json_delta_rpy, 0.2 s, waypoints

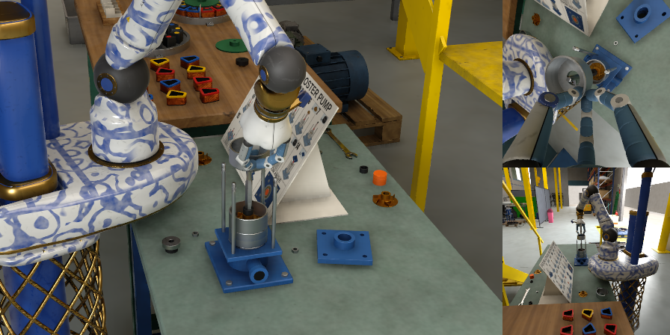R 182 -329 259, 10 47 -88, -22 -85 -48, 2, tips 0 -12 147, 5 5 145, -7 5 145. Base. Camera -505 -1480 958, 45 76 -47, 87 -50 2

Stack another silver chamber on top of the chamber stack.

{"arm": {"position": {"x": 0.0, "y": -0.3, "z": -39.0}, "rotation": {"roll": -1.2, "pitch": 0.2, "yaw": 0.0}, "grip": 0.00, "thumb": {"thumb_x": 0.0, "thumb_y": 12.0, "thumb_z": -6.3}, "index": {"index_x": -9.8, "index_y": -7.7, "index_z": -7.1}, "middle": {"middle_x": 9.8, "middle_y": -6.6, "middle_z": -6.4}}, "base": {"forward": -0.1, "left": 0.1, "turn_left": 0.0}}
